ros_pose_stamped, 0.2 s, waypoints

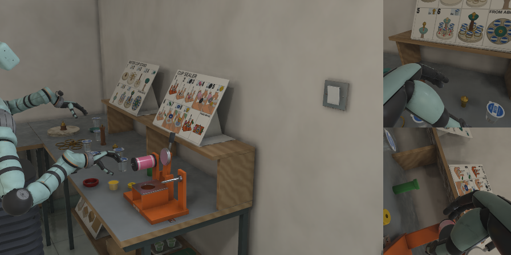R 469 -274 139, 71 -20 -68, 68 44 58, 51, tips 13 7 105, 18 71 105, 3 72 105. L 490 264 252, 46 -54 -70, -76 -64 0, 76, tips 13 5 104, 18 -83 106, 3 -84 105. Base. Camera -50 -1712 731, 51 82 -27, 85 -53 0
right_pose: {position: {x: 0.4691, y: -0.2742, z: 0.1392}, orientation: {x: 0.512, y: 0.759, z: 0.127, w: 0.381}}
right_gripper: {position: 0.0513}
right_thumb: {thumb_x: 0.0128, thumb_y: 0.0075, thumb_z: 0.1050}
right_index: {index_x: 0.0178, index_y: 0.0712, index_z: 0.1054}
right_middle: {middle_x: 0.0035, middle_y: 0.0717, middle_z: 0.1052}
left_pose: {position: {x: 0.4897, y: 0.2638, z: 0.2525}, orientation: {x: 0.837, y: -0.390, z: 0.349, w: 0.161}}
left_gripper: {position: 0.0765}
left_thumb: {thumb_x: 0.0126, thumb_y: 0.0055, thumb_z: 0.1043}
left_index: {index_x: 0.0181, index_y: -0.0834, index_z: 0.1055}
left_middle: {middle_x: 0.0031, middle_y: -0.0838, middle_z: 0.1051}
base: {forward: 0.0000, left: 0.0000, turn_left: 0.000}

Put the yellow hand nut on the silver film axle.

right_pose: {position: {x: 0.4775, y: -0.2658, z: 0.1316}, orientation: {x: 0.554, y: 0.763, z: 0.105, w: 0.316}}
right_gripper: {position: 0.0518}
right_thumb: {thumb_x: 0.0129, thumb_y: 0.0067, thumb_z: 0.1050}
right_index: {index_x: 0.0178, index_y: 0.0711, index_z: 0.1050}
right_middle: {middle_x: 0.0035, middle_y: 0.0711, middle_z: 0.1054}
left_pose: {position: {x: 0.4898, y: 0.2639, z: 0.2525}, orientation: {x: 0.837, y: -0.390, z: 0.349, w: 0.161}}
left_middle: {middle_x: 0.0032, middle_y: -0.0841, middle_z: 0.1051}
base: {forward: 0.0000, left: 0.0002, turn_left: 0.000}
